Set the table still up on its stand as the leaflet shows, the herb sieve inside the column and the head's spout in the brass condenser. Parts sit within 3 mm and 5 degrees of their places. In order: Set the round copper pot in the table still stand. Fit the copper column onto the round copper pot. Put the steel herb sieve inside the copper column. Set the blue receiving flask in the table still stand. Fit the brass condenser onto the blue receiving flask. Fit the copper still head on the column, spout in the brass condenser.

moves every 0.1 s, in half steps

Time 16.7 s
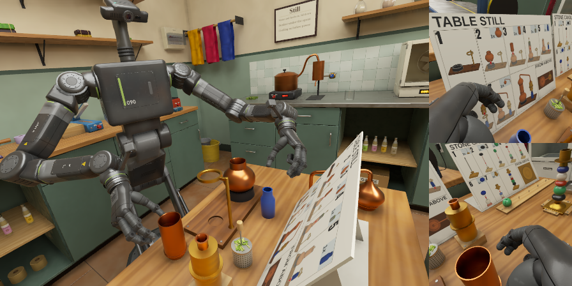C519 R449587356571570495493500400070t515504625i524589626m506590625r490541566l479539560e339557397 L539575392441571462445499583068t515495624i524412625m506412625r490459566l479461560e520548500

R520524498i500499500m500499500
R531534499t500509500i500496500m500496500r500500498l500500499
R534534497t500504500m500496500r500499500l500499500
R532532500t500504500i500496500m500495500l500499500
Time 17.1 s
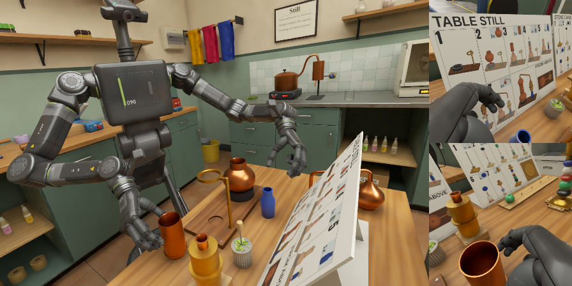C519 R454593355570571495492500400061t515510625i524586626m506586625r490540565l479539559e345560398 L540575392441571462445499583068t515495624i524412625m506412625r490459566l479461560e520548500

R526526499t500503500i500496500m500495500r500500501l500500501
R513514501t500499500i500496500m500495500
R504504500i500495500m500495500
Ri500495500m500495500
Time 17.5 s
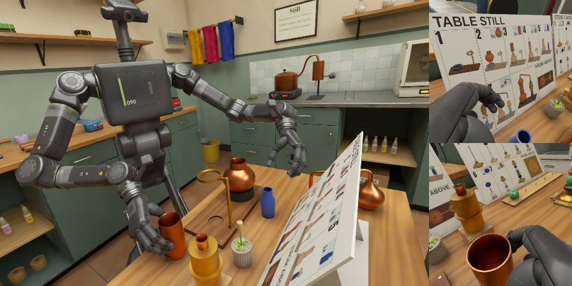C519 R458596355570571495492500400056t515510625i524581626m506581625r490540566l479539560e349562399 L540575392441571461445499583068t515495624i524412625m506412625r490459566l479461560e520548500

Ri500495500m501500500
Ri500495500m500501500
Rt500505500i500498500m500498500
Rt500513499i499495499m500493499r500500497l500500498
Rt501521498i499492499m500489498l501500497
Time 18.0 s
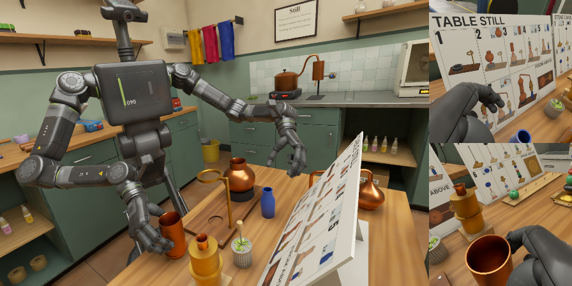C519 R458596355570571495492500400053t515510625i524578626m506578625r490540566l479539560e349562399 L540575392441571461445499583068t515495624i524412625m506412625r490459566l479461560e520548500

Rt501521497i499490498r500500497
Rt502522497i499488498m499489497r500500497l501501497
Rr500500497
R498486503r500500497l500500498
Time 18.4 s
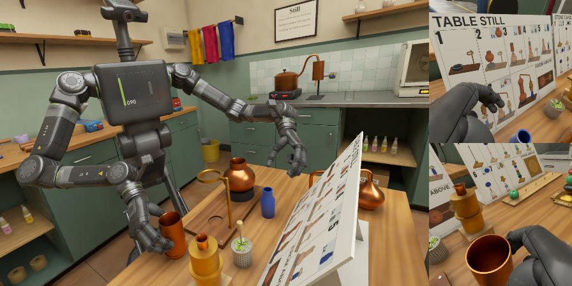C519 R458596355570571495492500400051t515511624i524577625m506577625r490540561l479540555e349562399 L540575392441571461445499583068t515495624i524412625m506412625r490459566l479461560e520548500

R498462508500498500500r500500497l500500498e494486487
R497438529498496499500e488482484
R495424557498494499500r500501497l500501498
R496426588500492500500
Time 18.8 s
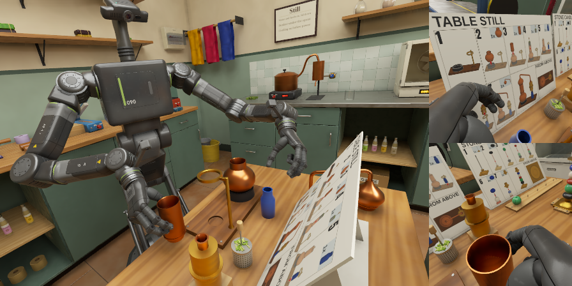C519 R458586362570571496495499400051t515511624i524577625m506577625r491541558l479540553e347560398 L540575392441571462445499583068t515495624i524412625m506412625r490459566l479461560e520548500

R495426601500490500500
R501428607500490500500t501522497r499501498l500501498e505504503
R505428607500490500500e521506500
R517424602501490498500e545508498
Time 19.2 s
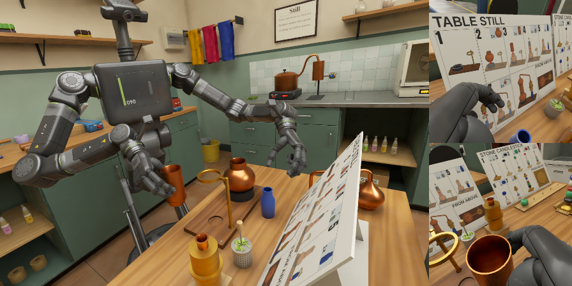C519 R458572382570571500501499400051t514511624i524577625m506577625r490542556l478541551e348560398 L540575392441571461445499583068t515495624i524412625m506412625r490459566l479461560e520548500

R534424596501490498500r500502499e570510499
R559426582500490500500e599506500
R581434568500490500500e620500500
R599444557500490500500e627492504
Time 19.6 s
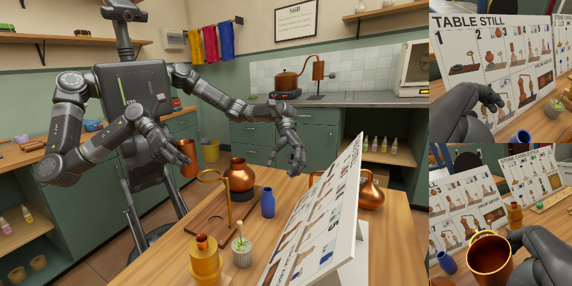C519 R471559397570571505507499400051t514511624i524577625m506577625r490543556l478541551e365562398 L540575392441571461445499583068t515495624i524412625m506412625r490459566l479461560e520548500

R606454548500490500500e626484510
R611460544500490500500e620478516
R612470542500490500500e611474520
R610480541501490498500e602472524
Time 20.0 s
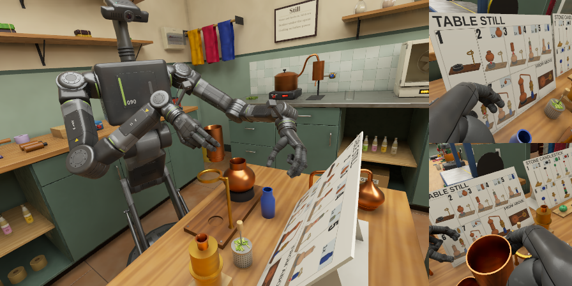C519 R493553406569572509514499401051t514511624i524577625m506577625r490543556l478541551e388558401 L540575392441571461445499583068t515495624i524412625m506412625r490459566l479461560e520548500

R603492537501490498500e585470524
R579508527e559470509 L497496501
R550522517501496498500e531478499
R519526507e506492497
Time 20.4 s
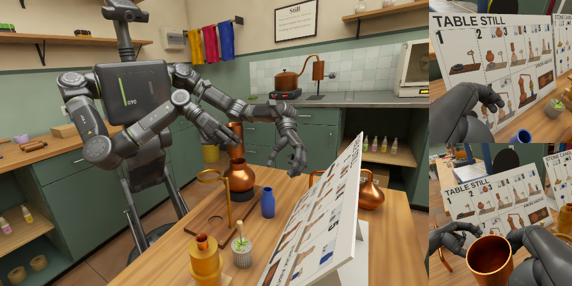C519 R508555411569571513518500402051t514511624i524577625m506577625r490543556l478541551e401553403 L540575392441571461445499583068t515495624i524412625m506412625r490459566l479461560e520549500

R503516502500498500500
Rt503522497
hold
hold
R497500498
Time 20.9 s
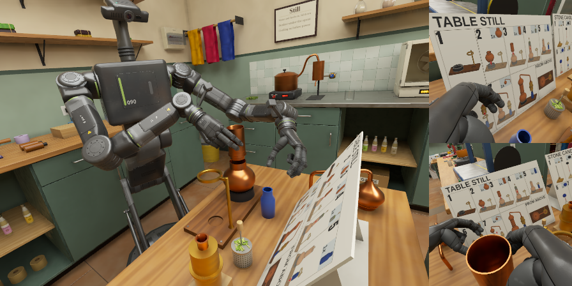C519 R508557411569572513519500402051t515511624i524577625m506577625r490543556l478541551e401552403 L540575392441571461445499583068t515495624i524412625m506412625r490459566l479461560e520548500

R497504498
R494508499
R496510500
R496510500
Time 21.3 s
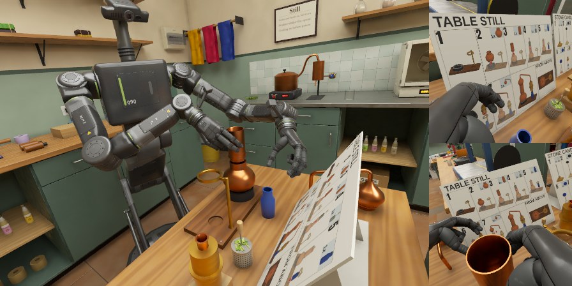C519 R508559411569571513519500402051t515511624i524577625m506577625r490543556l478541551e400553403 L540575392441571461445499583068t515495624i524412625m506412625r490459566l479461560e520548500

R497510501
R497510501
R497510501
R497510501
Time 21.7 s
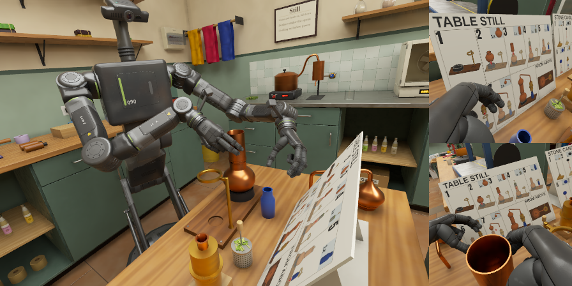C519 R508561411569572513519500402051t515511624i524577625m506577625r490543556l478541551e400554404 L540575392441571461445499583068t515495624i524412625m506412625r490459566l479461560e520548500

R496508502
R497506501
R497502501
hold
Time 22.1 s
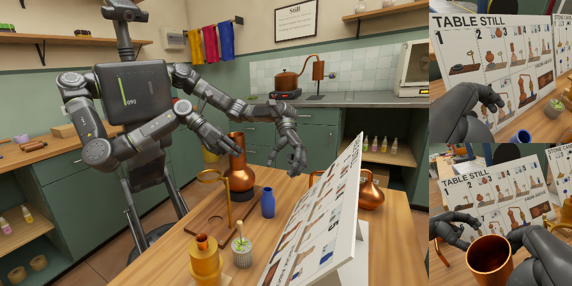C519 R508563411569571513519500402051t515511625i524577625m506577625r490543556l478541551e399555404 L540574392441571461445499583068t515495624i524412625m506412625r490459566l479461560e520548500

hold
Rt501512499i499494499m500494499
Rt500501500i500499500m500499500
Rt500499500i500501500m500501500
Rt500499500i500502500m500502500
Rt500499500i500502500m500502500
Rt500498500i500503500m500503500
Rt500493500i500509500m500509500r500499502l500499502
R494494499t500495500r500498506l501498505
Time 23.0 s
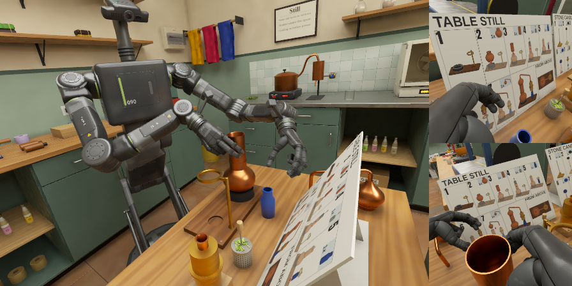C519 R508563411569571513519500402061t515506625i524582626m506582625r490543556l478541551e399555404 L540575392441571461445499583068t515495624i524412625m506412625r490459566l479461560e520548500

R481480496t500498500r500498504l500499504
R465462493t500502500r500497504
R450444490r500498504l500500502e478488471
R444434489e478482466
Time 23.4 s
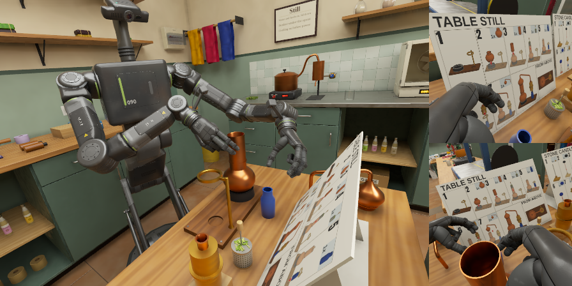C519 R503558410569571513519500402068t515505625i524588625m506588625r490539562l478540555e396554402 L540574392441571461445499583068t515495624i524412625m506412625r490459566l479461560e520548500

R461426491e495476472
R484430495500498500500r500500502l500500502e514474483
R508446502e528474495
R518466508r500501501e529480503
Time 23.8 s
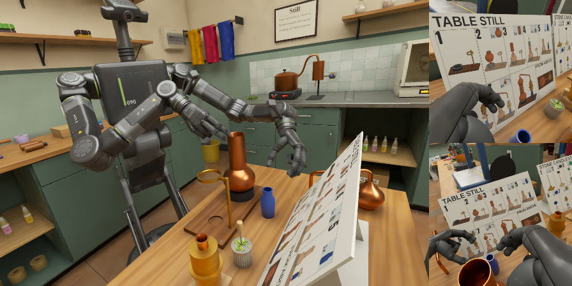C519 R498545408569571513519500402068t515505625i524588625m506588625r490539565l478540558e397550398 L540575392441571462445499583068t515495624i524412625m506412625r490459566l479461560e520548500

R514484508r500501501l501500501
hold
R497496501
Rl500499501
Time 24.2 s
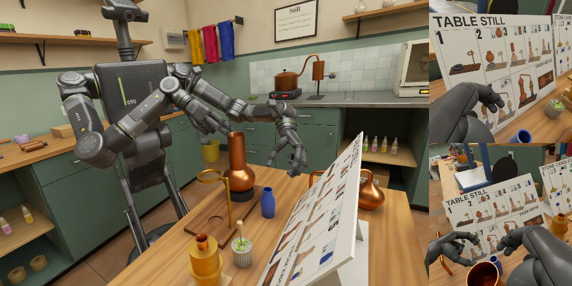C519 R501543409569571514520500402068t515505625i524588625m506588625r490540566l479540559e400548398 L540575392441571461445499583068t515495624i524412625m506412625r490459566l479461560e520548500

hold
Ri500501500m500499500
Rt500496500i498505500m500489498
Rt500490500i495512500m499466480
Rt500485499i494514499m500460462
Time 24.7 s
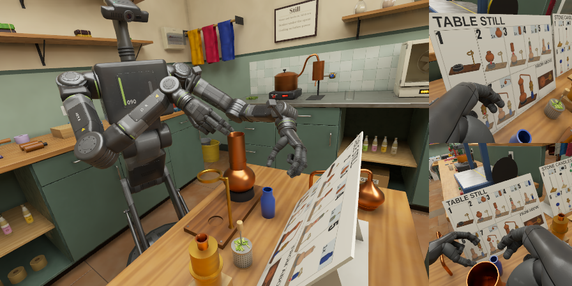C519 R501543409569571514520500402067t515501625i522594626m505573621r490540566l479539560e400548398 L540575392441571461445499583068t515495624i524412625m506412625r490459566l479461560e520548500

Rt500486498i494510498m501470458
Ri496506498
hold
Rt500499500m500499494
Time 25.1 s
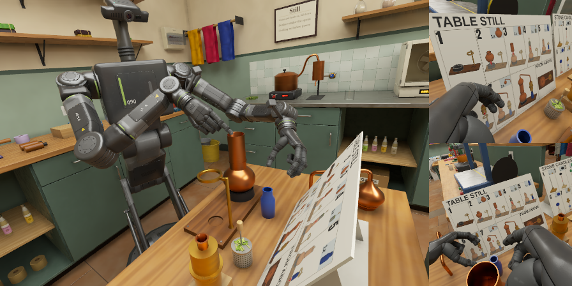C519 R501543409569571514520500402072t515488623i516605624m506544579r490540566l479539560e400548398 L540574392441571461445499583068t515495624i524412625m506412625r490459566l479461560e520548500

Rm500500495
R496496495t500508502i500491502
R492486477500502500500t500512501i500485502
R487478451500504500500t500511501i500483501
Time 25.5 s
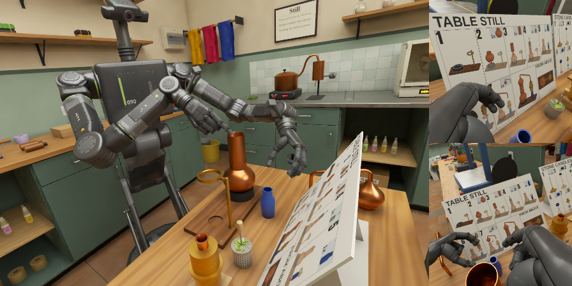C519 R500542408569571513519500402061t515494625i515598625m506544575r490540566l479539560e400548398 L540574392441571461445499583068t515495624i524412625m506412625r490459566l479461560e520548500

R482484420501508503500t500512500i500487500
R480500398499510506500t500512500i500488500
R480514387499512506500t500512500i500487500e468484468
R481526385498512508500t500511500i500488500
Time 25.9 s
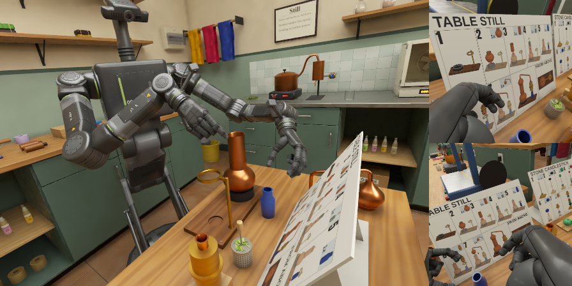C519 R497542390567574509513500401038t515509624i515580625m506544575r490540566l479539560e394545392 L540575392441571461445499583068t515495624i524412625m506412625r490459566l479461560e520548500

R480534387500512507500t500511500i500488500
R480540391500512507500t500510500i500496500
R479548393500514507500t500509500i500496500
R478554395498514508500t500499500i500498500e479496488
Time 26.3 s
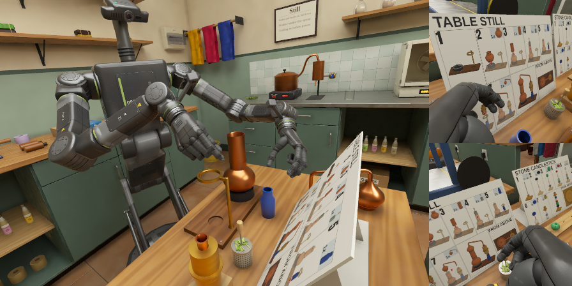C519 R494550368564577504505501400022t515521625i516571625m506544574r490540566l479539560e389544389 L540574392441571461445499583068t515495624i524412625m506412625r490459566l479461560e520548500

R481562401498512508500t501505499i501490498m500500498r500500499l500500499e484496491
R486568409499512506500t500503500i499498500m499500500r499500500l501500500e493500496
R499578426499512506500t500506499i500497499m500500499r499500500e511504509
R510580443499512506500t501512498i501491498m500500498r500501498l500501498e526506515
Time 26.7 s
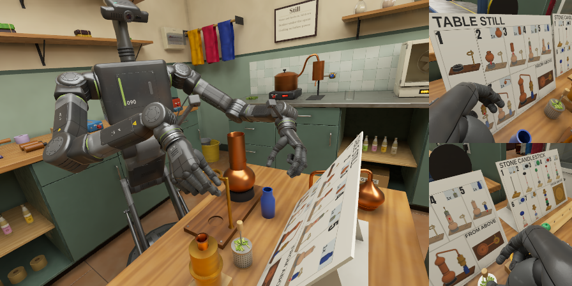C519 R491564350560580499497500400015t515525624i516566625m506543574r490540566l479539559e387544388 L540575392441571461445499583068t515495624i524412625m506412625r490459566l479461560e520549501

R521566468500508504500t500501500i499500500m500500501r501500500l500501500
R521548487501506503500t500505499i500496499m500500499r500500499l500500499
R514524499499504502500t499495501i499508502m500500502r500500502l500500501
Rr500500501
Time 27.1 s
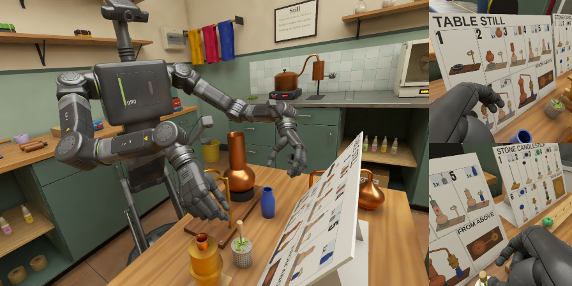C519 R495574345557582496493500400008t516530623i516563624m506543573r490540565l479539559e392545391 L540575392441571461445499583068t515495624i524412625m506412625r490459566l479461560e520548501

Rl500500501
hold
hold
R512514500t500502500i500498500
